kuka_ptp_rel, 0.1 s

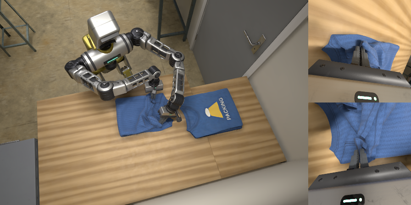R joints 108 -12 -99 79 -85 92 110, 407 104 42, 26 -19 -95, -37 -93 8, 6. L joints 87 26 -80 67 -74 72 18, 574 50 38, 9 -54 -83, -38 -79 48, 3. Torso joints 235. Base. Camera 819 -211 1223, -29 23 -93, 57 82 3

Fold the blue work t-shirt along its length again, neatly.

R: GRIP(3.1)
L: PTP_REL {A1 -0.29, A2 0.25, A3 0.15, A4 -0.04, A5 -0.04, A6 -0.40, A7 -0.56}
L: GRIP(18.0)
